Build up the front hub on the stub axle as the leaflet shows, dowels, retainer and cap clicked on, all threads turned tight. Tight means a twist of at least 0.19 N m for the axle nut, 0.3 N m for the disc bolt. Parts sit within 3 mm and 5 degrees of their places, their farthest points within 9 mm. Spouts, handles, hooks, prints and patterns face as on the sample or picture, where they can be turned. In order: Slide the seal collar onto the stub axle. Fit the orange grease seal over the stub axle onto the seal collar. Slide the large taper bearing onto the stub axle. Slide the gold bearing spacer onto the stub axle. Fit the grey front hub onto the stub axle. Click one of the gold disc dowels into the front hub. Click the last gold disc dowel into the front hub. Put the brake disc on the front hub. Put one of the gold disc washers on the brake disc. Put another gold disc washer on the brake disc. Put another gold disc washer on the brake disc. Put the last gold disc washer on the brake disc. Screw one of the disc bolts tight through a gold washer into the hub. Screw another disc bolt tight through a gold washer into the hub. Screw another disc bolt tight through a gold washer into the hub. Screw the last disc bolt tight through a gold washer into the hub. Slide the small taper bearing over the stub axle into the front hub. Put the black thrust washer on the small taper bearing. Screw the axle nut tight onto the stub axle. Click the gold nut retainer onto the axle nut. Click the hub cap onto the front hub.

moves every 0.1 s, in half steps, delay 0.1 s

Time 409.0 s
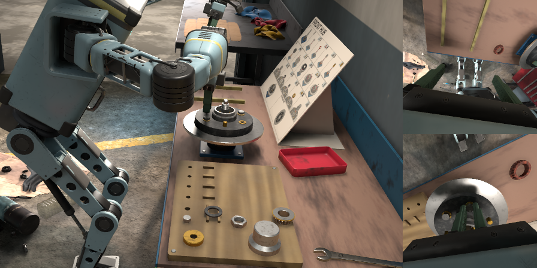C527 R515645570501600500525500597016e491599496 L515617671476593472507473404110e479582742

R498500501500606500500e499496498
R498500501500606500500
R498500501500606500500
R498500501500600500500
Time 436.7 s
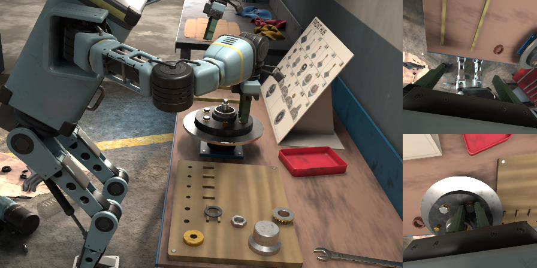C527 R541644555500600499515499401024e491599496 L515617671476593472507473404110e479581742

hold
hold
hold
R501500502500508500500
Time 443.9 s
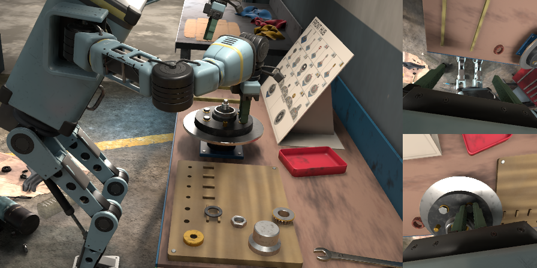C527 R541644555500600499515499401016e491599496 L515617671476593472507473404110e479581742

R500500500500508500500
R500500500500546500500
R501500502500584500500
R501500502500602500500
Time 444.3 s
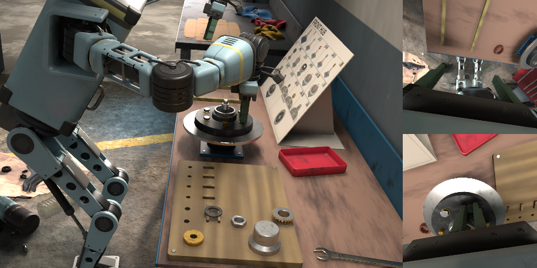C527 R541644555500600499491499400016e491599496 L515617671476593472507473404110e478581742

R501500502500606500500
R501500502500606500500e499496498
R501500502500606500500
R501500502500606500500
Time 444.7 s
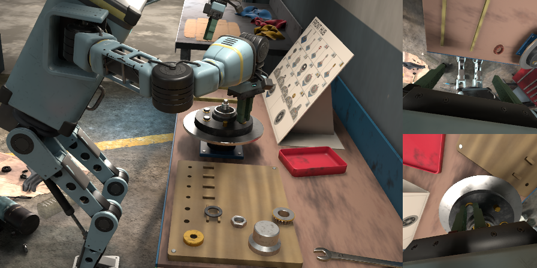C527 R541644555500600499423500437016e491599496 L515617671476593472507473404110e479581742

R501500502500606500500
R501500502500608500500
R501500502500608500500
R501500502500606500500
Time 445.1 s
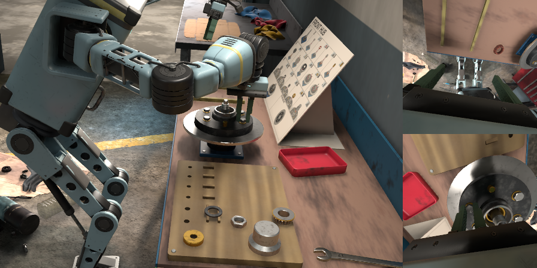C527 R541644555500600499401500513016e491600496 L515616671476593472507473404110e479581742

R501500502500606500500
R503500501500606500500e500498500
R503500501500606500500
R503500501500606500500
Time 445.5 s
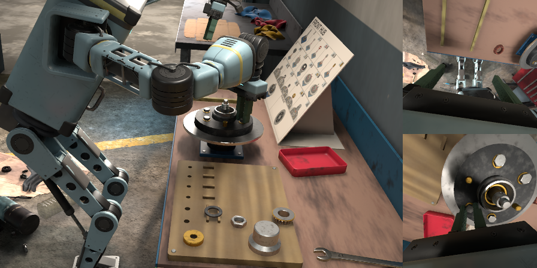C527 R541644555500600499440501580016e491601496 L515616671476593472507473404110e479581742

R503500501500606500500
R503500501500606500500
R503500501500608500500
R503500501500608500500e500498500
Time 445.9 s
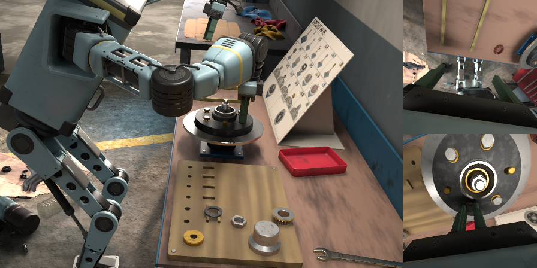C527 R541644555500600500516500599016e491602496 L515617671476593472507473404110e479581742

R503500501500606500500
R503500501500606500500
R503500501500606500500
R502500499500606500500
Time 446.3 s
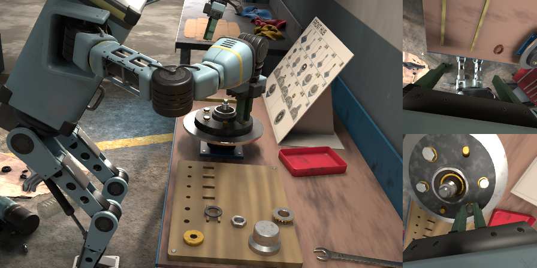C527 R541645555500600499582500557016e491602496 L515617671476593472507473404110e479581742

R502500499500608500500
R502500499500608500500e499496498
R502500499500600500500
R502500499500562500500
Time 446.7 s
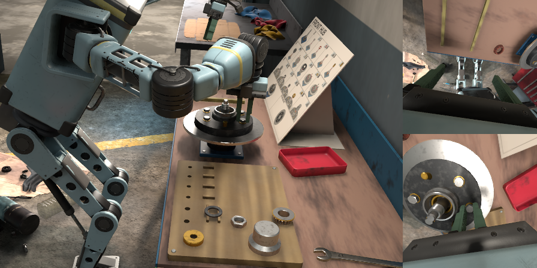C527 R541645555500600499598499480016e491603496 L515617671476593472507473404110e479581742

hold
hold
R500500500500500500500
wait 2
R500500500500500500510
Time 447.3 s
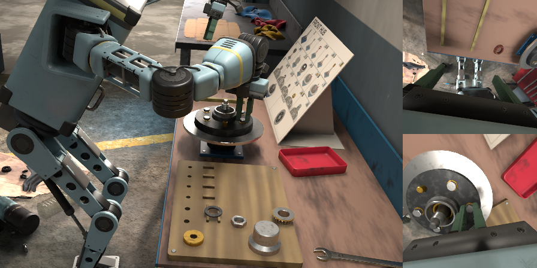C527 R541645555500600499593499463016e491603496 L515617671476593472507473404110e479581742

R502500499500500500508
hold
R500500500
R498500501500492500500
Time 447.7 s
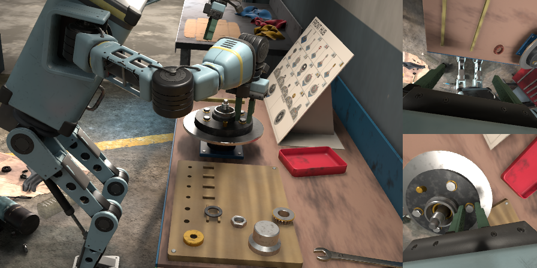C527 R541645555500600499593499463024e491603496 L515617671476593472507473404110e479581742

R500500500500454500500
R500500500500416500500
R500500500500398500500
R500500500500394500500
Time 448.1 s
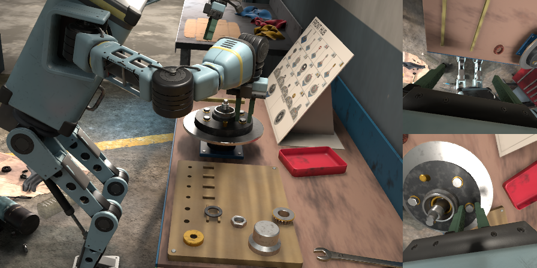C527 R541645555500600499600500495024e491603496 L515617671476593472507473404110e479581742

R500500500500394500500
R500500500500394500500
R500500500500394500500e499492498
R500500500500392500500
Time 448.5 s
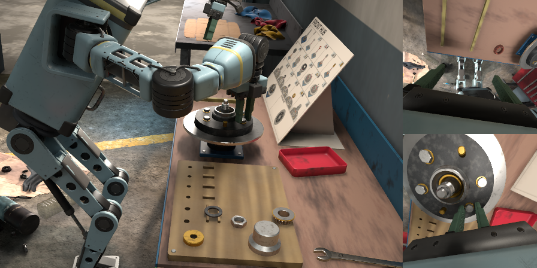C527 R541645555500600500573500568024e491603496 L515617671476593472507473404110e479581742

R500500500499392498500
R500500500500394500500
R500500500500394500500
R501500502502394499500
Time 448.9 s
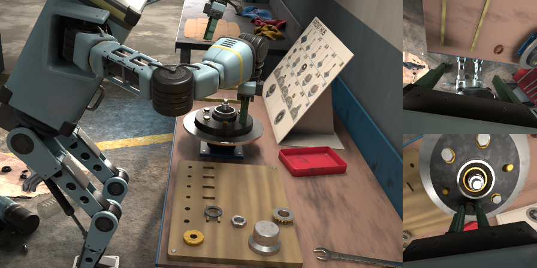C527 R541645555500600499501501600024e491602496 L515617671476593472507473404110e479581742

R500500500500394500500e499492498
R500500500500394500500
R500500500500394500500
R500500500500394500500
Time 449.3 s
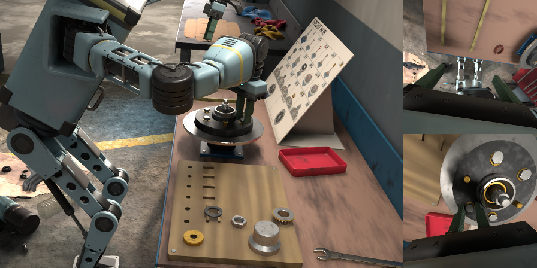C527 R541645555500600500429501570024e491601496 L515617671476593472507473404110e479582742

R500500500500394500500
R500500500500394500500
R500500500500392500500e499490498
R500500500500392500500
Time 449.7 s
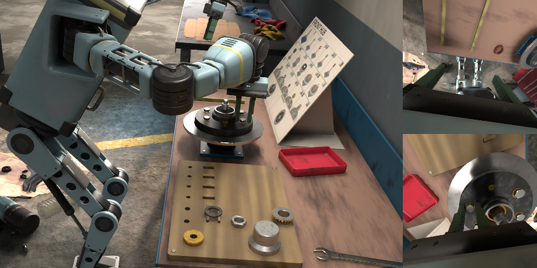C527 R541645555500600500400500497024e491601496 L515617671476593472507473404110e479581742

R500498500500394500500
R500500500500394500500
R500500500500394500500
R500500500500394500500
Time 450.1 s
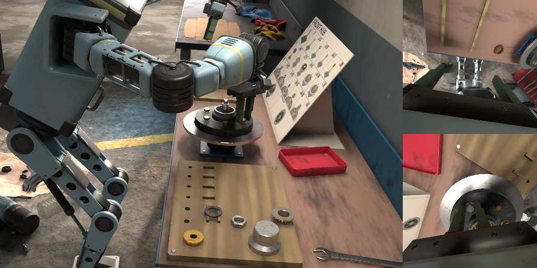C527 R541644555500600499433500426024e491600496 L515617671476593472507473404110e479581742

R500500500500394500500
R500500500500400500500e500492500
R500500500500438500500
hold
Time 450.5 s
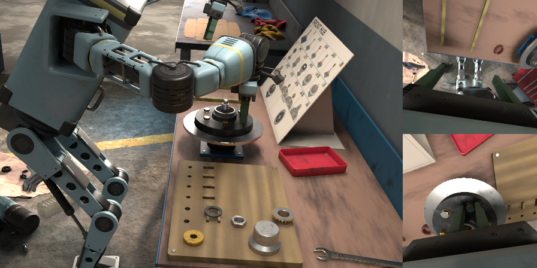C527 R541645555500600499505499400024e491599496 L515616671476593472507473404110e479581742

hold
R500500500500500500476
hold
hold
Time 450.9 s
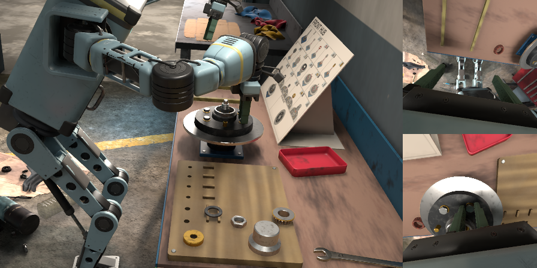C527 R541645555500600499514499401017e491599496 L515617671476593472507473404110e479581742

hold
R500500500500508500500
R500500500500544500500
R500500500500584500500
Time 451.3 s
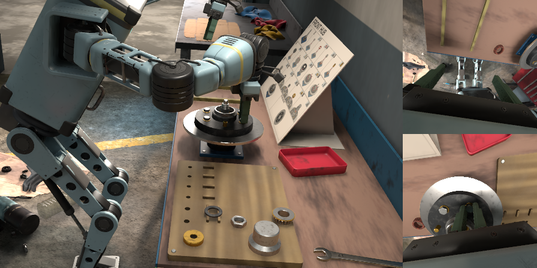C527 R541645555500600499512499401016e491599496 L515617671476593472507473404110e479581742

R500500500500602500500
R501500502500606500500
R501500502500606500500
R501500502500606500500
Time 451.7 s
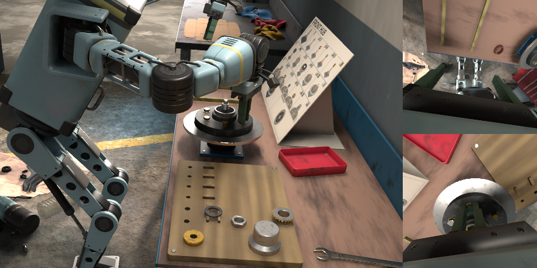C527 R541645555500600499445500417016e491600496 L515617671476593472507473404110e479581742

R501500502500606500500e499494498
R501500502500606500500
R501500502500606500500
R501500502500606500500
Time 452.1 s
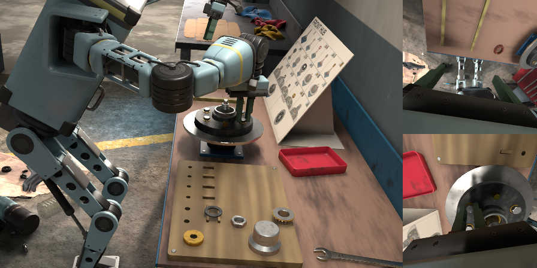C527 R541645555500600499402500482016e491600496 L515617671476593472507473404110e479581742

R501500504500608500500
R501500504500608500500
R501500504500606500500
R503500501500606500500
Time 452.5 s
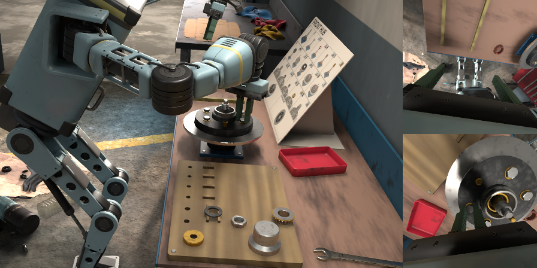C527 R541645555500600499419501559016e491601496 L515616670476593472507473404110e479581742

R503500501500606500500e500498500
R503500501500606500500
R503500501500606500500
R503500501500606500500
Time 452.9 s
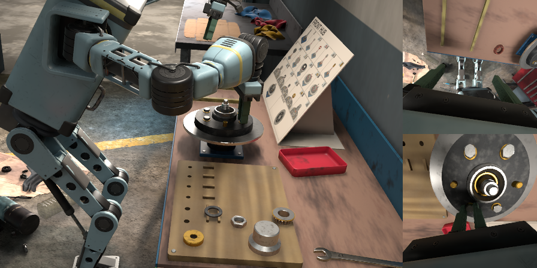C527 R540645555500600499486501599016e491601496 L515616671476593472507473404110e479581742

R503500501500606500500
R503500501500608500500
R503500501500608500500
R502500499500606500500e499496498
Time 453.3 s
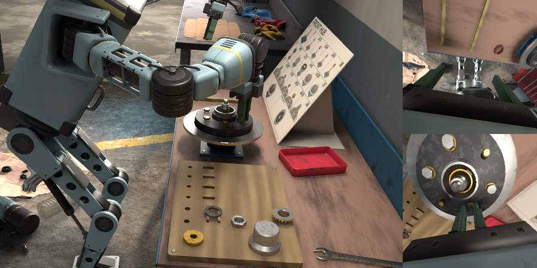C527 R541645555500600499562500579016e491602496 L515617671476593472507473404110e479581742

R502500499500606500500
R502500499500606500500
R502500499500606500500
R502500499500600500500
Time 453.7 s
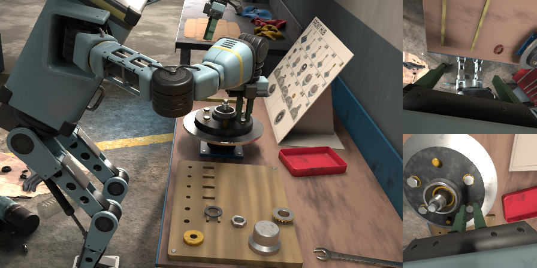C527 R541645555500600499599500511016e491603496 L515617671476593472507473404110e479582743

R502500499500562500500
R502500499500522500500
hold
hold
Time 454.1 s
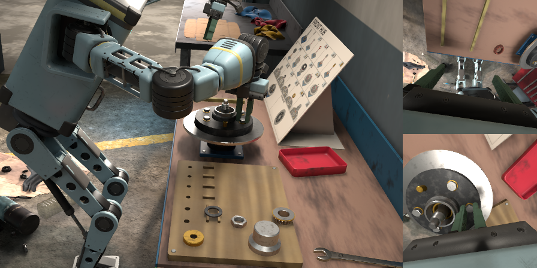C527 R541645555500600499593499464016e491603497 L515617671476593472507473404110e479581742

R500500500500500500510
R500500500500500500508
R500500500500492500500
R500500500500454500500
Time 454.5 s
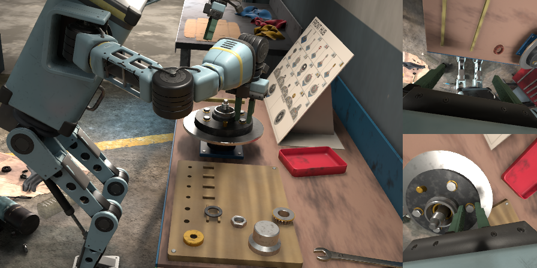C527 R541645555500600499593499463024e491603497 L515617671476593472507473404110e479581742

R500500500500416500500
R500500500500398500500
R500500500500394500500e499490498
R500500500500392500500
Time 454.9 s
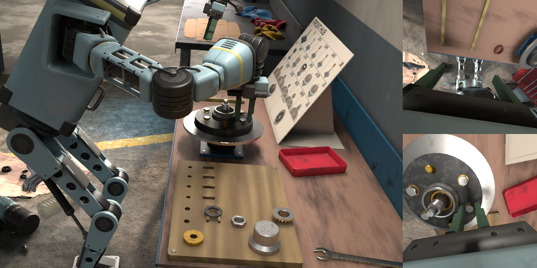C527 R541645555500600499599500515024e491603497 L515617671476593472507473404110e479581742

R500500500499394498500
R500502500500394500500
R500500500500394500500
R500500500500394500500
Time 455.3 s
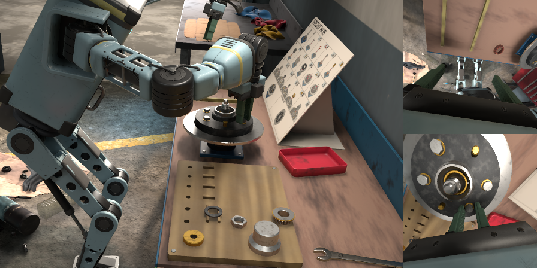C527 R541645555500600499557500582024e491602496 L515617671476593472507473404110e479581742

R500500500500394500500e499492498
R500500500500394500500
R500498500502394499500
R500500500500392500500
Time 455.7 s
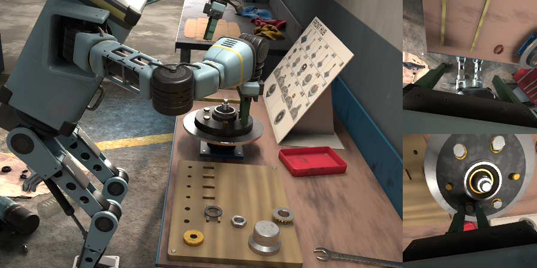C527 R541645555500600499481501598024e491601496 L515617671476593472507473404110e479581742

R500500500500392500500
R500500500500394500500
R500500500500394500500e499492498
R500500500500394500500
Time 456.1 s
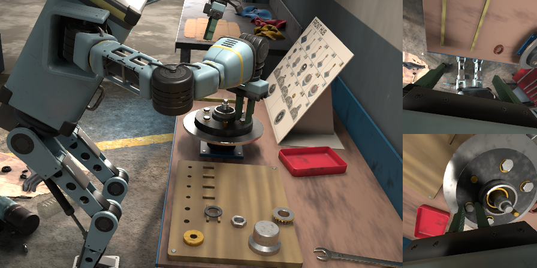C527 R541645555500600500416500554024e491601496 L515617671476593472507473404110e479581742

R500498500500394500500
R500500500500394500500
R500502500500394500500
R500500500500394500500
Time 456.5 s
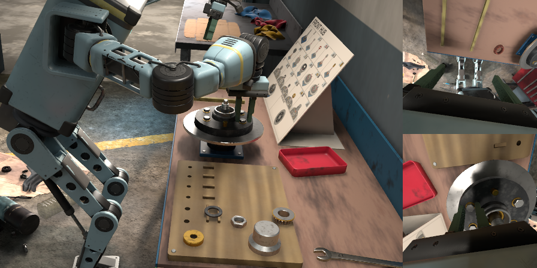C527 R541645555500600499403500477024e491600496 L515617671476593472507473404110e479581742

R500500500500392500500e499492498
R500500500500392500500
R500500500500394500500
R500498500500394500500
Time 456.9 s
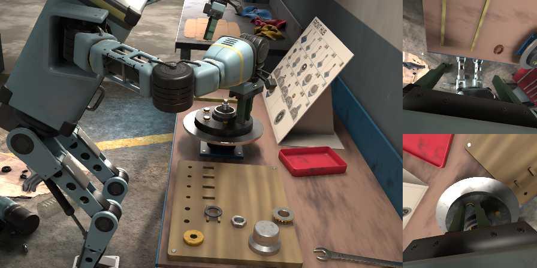C527 R541645555500600499450499413024e491599496 L515617671476593472507473404110e479582742

R500500500500402500500
R500500500500438500500
hold
hold
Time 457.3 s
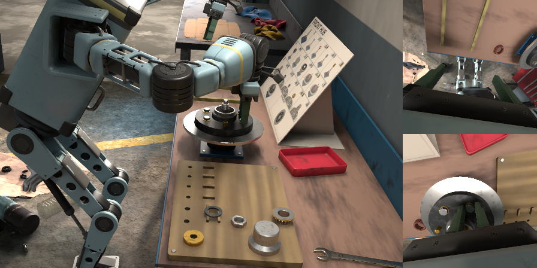C527 R541645555500600499514499401024e491600496 L515617671476593472507473404110e479582742

R500500500500500500476
hold
hold
hold
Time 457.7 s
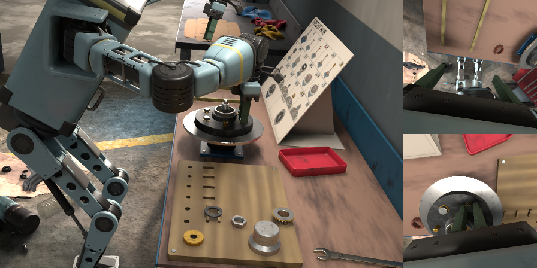C527 R541645555500600499515499401016e491599496 L515617671476593472507473404110e479582742

R500500500500506500500
R500500500500530500500
R500500500500552500500
R500500500500540500500
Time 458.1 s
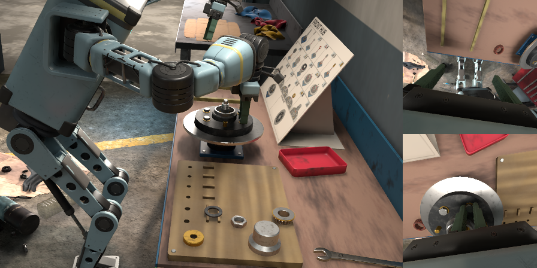C527 R541645555500600499506499400016e491600496 L515617671476593472507473404110e479582742

hold
hold
R501500502500512500500
R501500502500520500500
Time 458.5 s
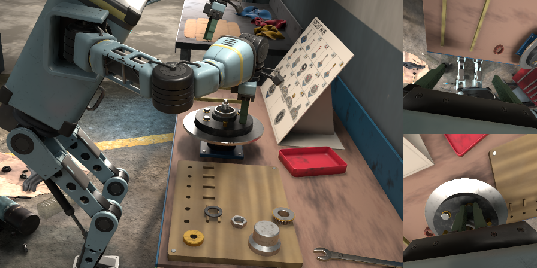C527 R541645555500600499490499401016e491600496 L515617671476593472507473404110e479582742

R501500502500522500500e500494500
R501500502500522500500
hold
hold
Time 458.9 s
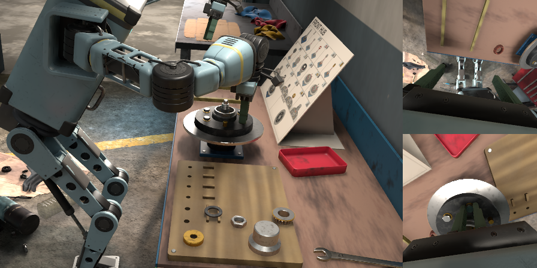C527 R541645555500600499478499403016e491599496 L515616671476593472507473404110e479581742

hold
R501500504502506499510
R501500504502504499508
hold
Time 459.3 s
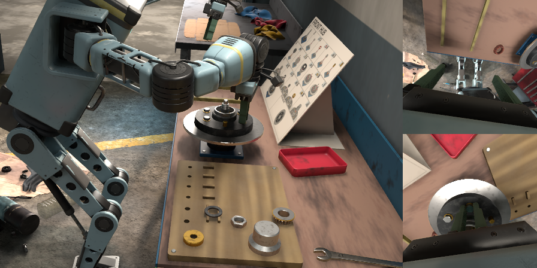C527 R541645555500600499475499403025e491599496 L515617671476593472507473404110e479581742

R500500500500502500500
hold
hold
hold
R502478493
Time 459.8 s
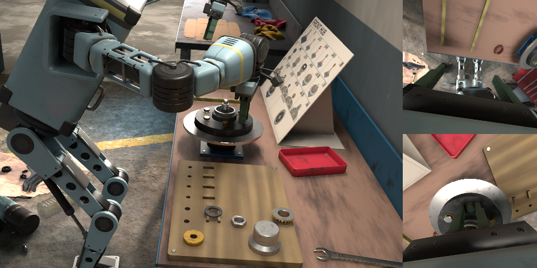C527 R541645556500600499475499403024e491599496 L515617671476593472507473404110e479581742

R506460479500498500540
R511466446500504500540
R518488414500512500540
R523504398500518500529
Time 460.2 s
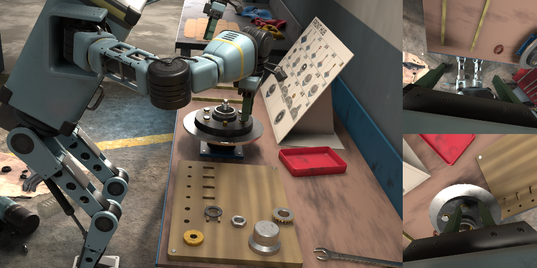C527 R543639547500600499472499404046e489597494 L515617671476593472507473404110e478581742

R525516397500518500500
R523522398500516500500
R523524398500516500500
R524524395498516501500
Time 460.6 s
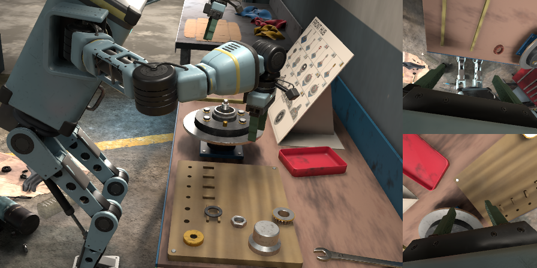C527 R548642525500600500460500408067e482598487 L515617671476593472507473404110e478581742

R525524397498516501500e481500487
R523526398499516498500e491496491
R523524398499516498500
R523524398500516500500
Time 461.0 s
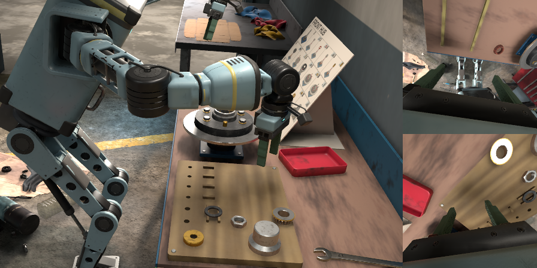C527 R554648502499600500449499414067e478598484 L515617671476593472507473404110e478581743

R523524399500516500500
R524524401497514499500
R522522408497514499500
R518518427497512499500
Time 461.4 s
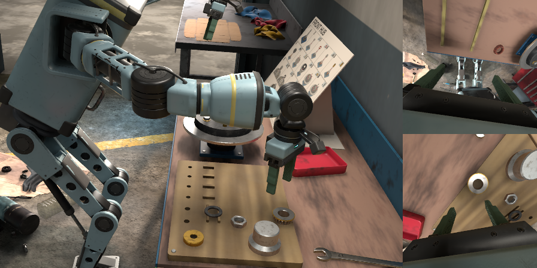C527 R559653480499600500440499420067e481599486 L515617671476593472507473404110e479581742

R513512449498508501500
R509506476
R504502494
R500500500499500498500
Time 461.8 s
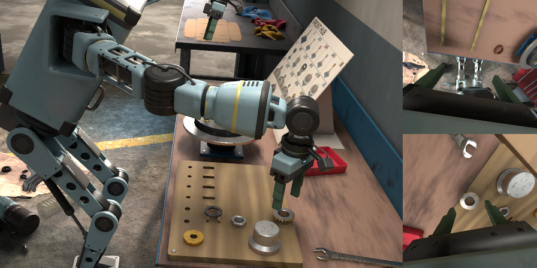C527 R561655471499600499436499423067e487599491 L515617671476593472507473404110e479581742

hold
R500500500
hold
hold
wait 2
